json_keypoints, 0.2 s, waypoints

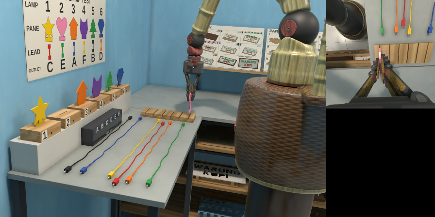R 430 -313 119, 0 -1 -100, 100 2 0, 3. Base. Camera 206 1171 471, 23 -94 -27, -97 -25 6
{"arm": {"points": [429.7, -312.2, 238.7, 418.4, -313.3, 118.7, 441.5, -312.9, 118.7]}, "base": [0.0, 0.0, 0.000]}

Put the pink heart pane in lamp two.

{"arm": {"points": [455.1, -267.8, 253.3, 445.1, -267.5, 133.3, 465.1, -267.2, 133.3]}, "base": [-0.1, 0.0, 0.000]}
